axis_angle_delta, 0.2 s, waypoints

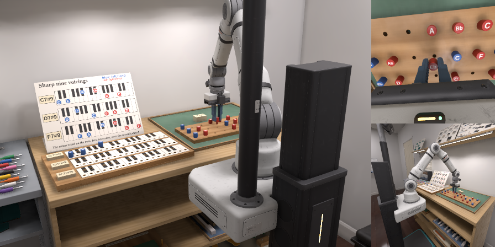R 549 -166 67, -1 0 -100, -1 -100 0, 17. Base. Camera -757 701 586, 83 -45 -33, -48 -88 -2

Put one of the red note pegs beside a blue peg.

position: 0.5 3.0 2.1; gripper: 0.0
base: 0.0 0.0 0.0
